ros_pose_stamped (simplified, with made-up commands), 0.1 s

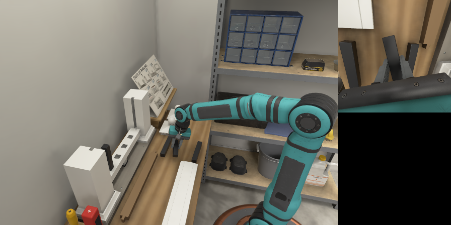R 562 197 808, 12 17 -98, 47 86 20, 26. Base. Camera -238 686 1637, 73 -41 -54, -50 -87 -1
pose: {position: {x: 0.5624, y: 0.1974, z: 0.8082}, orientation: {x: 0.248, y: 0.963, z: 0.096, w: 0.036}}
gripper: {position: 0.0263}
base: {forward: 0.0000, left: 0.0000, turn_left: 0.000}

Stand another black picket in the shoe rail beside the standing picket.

pose: {position: {x: 0.5716, y: 0.2311, z: 0.8226}, orientation: {x: 0.171, y: 0.971, z: 0.122, w: 0.118}}
gripper: {position: 0.0003}
